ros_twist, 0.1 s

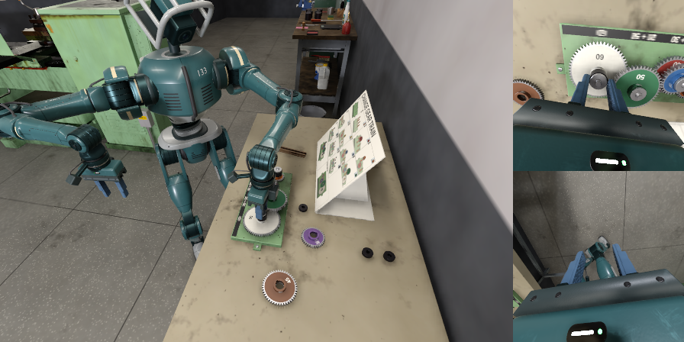R 310 -330 111, 0 0 -100, -52 -85 0, 50. L 565 65 73, -1 -3 -100, -68 73 -1, 32. Base. Camera 1025 -161 687, -68 32 -66, 44 90 -3

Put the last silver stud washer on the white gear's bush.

right_twist: {linear: {x: 0.000, y: 0.000, z: 0.000}, angular: {x: 0.00, y: 0.00, z: 0.00}}
right_gripper: {position: 0.050}
left_twist: {linear: {x: 0.000, y: 0.000, z: 0.000}, angular: {x: 0.00, y: 0.00, z: 0.00}}
left_gripper: {position: 0.050}
cmd_vel: {linear: {x: 0.000, y: 0.000}, angular: {z: 0.00}}
